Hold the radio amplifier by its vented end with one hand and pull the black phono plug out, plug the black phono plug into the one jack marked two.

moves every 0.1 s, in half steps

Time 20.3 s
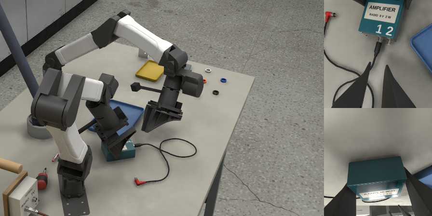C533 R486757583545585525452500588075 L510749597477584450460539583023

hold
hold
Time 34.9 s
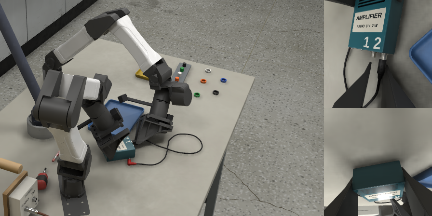C533 R482757582547586521461499592069 L505759592483570430475565572022

L498506504
L497498510
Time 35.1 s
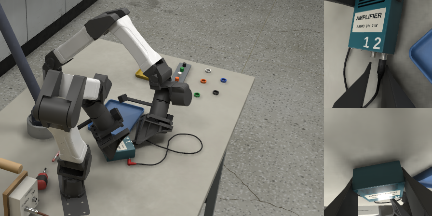C533 R482757582547586521461499592069 L505759592483570430475565572022

L495486518
L496462526
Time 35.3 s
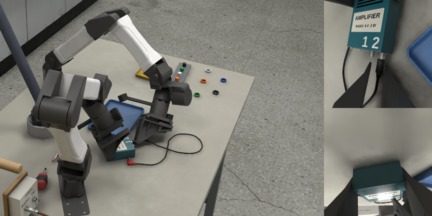C533 R482757582547586521461499592069 L505758593482570431475565572022

L500438532
L504418530
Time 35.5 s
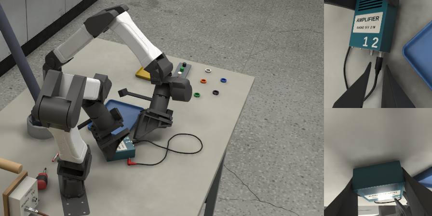C533 R482757582547586521461499592069 L504754596481570431474564573022

L506414522
L503428512
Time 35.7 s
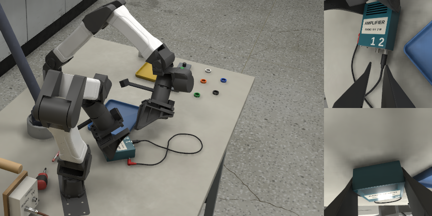C533 R482757582547586521461499592069 L505746598481570431474564572022

L500450506
L500472502
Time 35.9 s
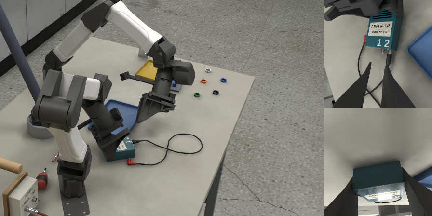C533 R482757582547586521461499592069 L505742599482570431474564572022

hold
L502488502
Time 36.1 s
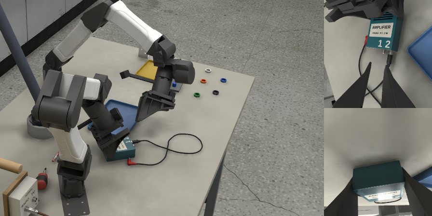C533 R482757582547586521461499592069 L504741599481570432474564573022

hold
R500504494
R493506484500502498500
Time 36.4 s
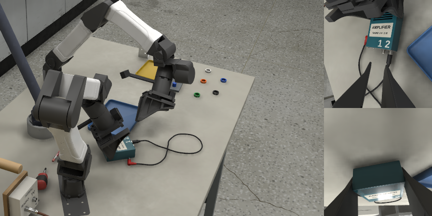C533 R482757582547586521461499592069 L504741599481570432474564573022

R484506471502502498500
R475506452502504500500
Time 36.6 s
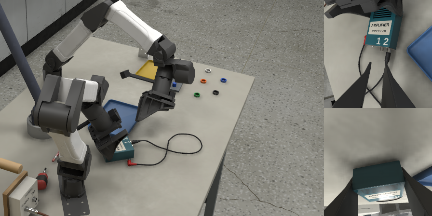C533 R481757580548585523462497592069 L504741599481570432474564573022

R468508440498506502500
R472508444
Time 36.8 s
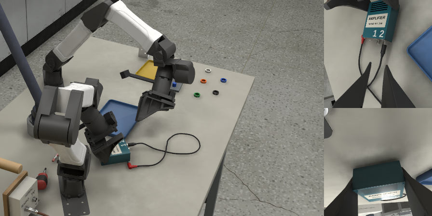C533 R478757576548585524463495593069 L504741599481570432474564573022

R481508455492502501510
R490506469
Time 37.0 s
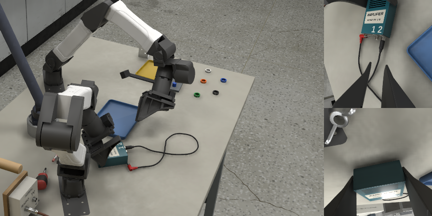C533 R476757573548585523464496593075 L504741599481570432474564573022

hold
hold
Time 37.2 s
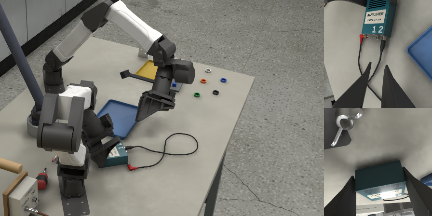C533 R476757573548585522464496593075 L504741599481570432474564573022

hold
hold
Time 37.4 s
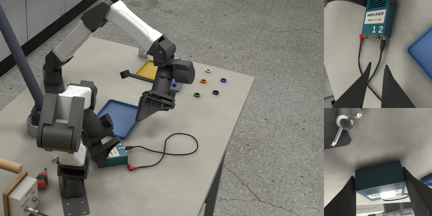C533 R476757573548585522464496593075 L504741599481570432474564573022

hold
R503490486
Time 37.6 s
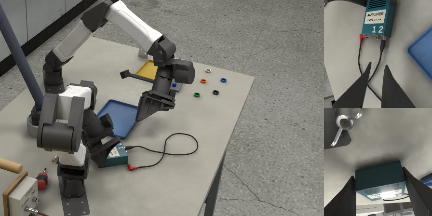C533 R476757573548585522464496593075 L504741599481570432474564573022

R505472488494502500500
R508450493
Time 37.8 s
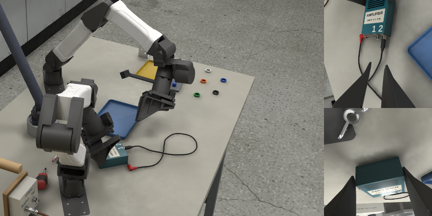C533 R476754572548586520464498593075 L504741599481570432474564573022

R510432499
R511428507498500500500
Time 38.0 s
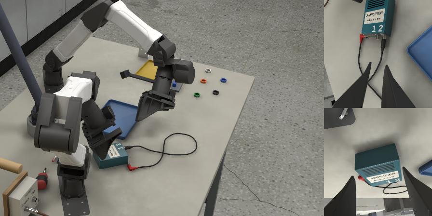C533 R477747572548586520465498593075 L504741599481570432474564573022

R509434511
R505450510
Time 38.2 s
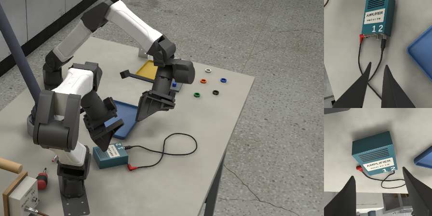C533 R478741573548586520464498593075 L504741599481570432474564573022

R500466506
hold
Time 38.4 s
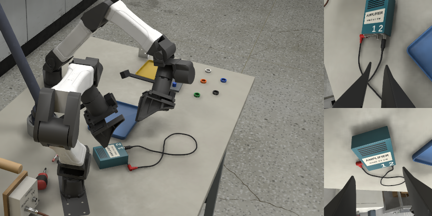C533 R478739573548586519464499593075 L504741599481570432474564573022

R500492502
hold
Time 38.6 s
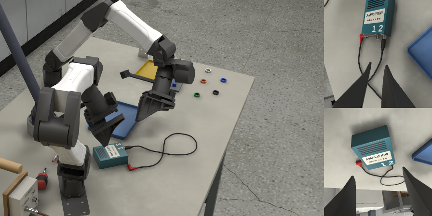C533 R478739573548586519464499593075 L504741599481570432474564573022

hold
hold
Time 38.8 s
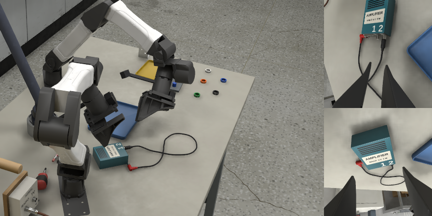C533 R478739574548586519464499593075 L504741599481570432474564573022

hold
hold
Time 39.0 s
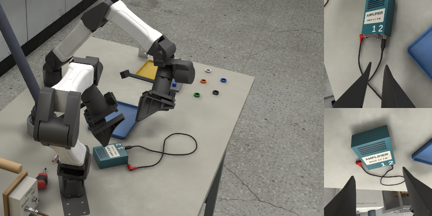C533 R478739574548586519464499593075 L504741599481570432474564573022

hold
hold
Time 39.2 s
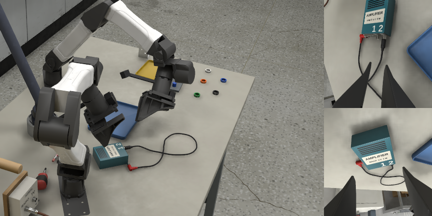C533 R478739574548586519464499593075 L504741599481570432474564573022

done
